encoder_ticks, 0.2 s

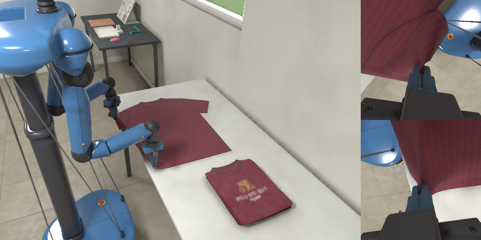R joints -1 -13 116 0 -103 -90, 353 -213 44, 0 0 -100, 100 0 0, 4. L joints 18 -26 129 1 -102 -77, 269 274 61, 3 0 -100, -86 -51 -2, 6. Torso joints 727. Base. Camera 20 -1251 1050, 35 75 -56, 91 -41 2
2041,1903,3370,2048,870,1029,4,2250,1754,3514,2055,892,1174,6,727,0,0,2048

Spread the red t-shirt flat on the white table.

2044,1916,3372,2048,856,1026,2,2234,1775,3538,2060,873,1159,8,727,0,0,2048
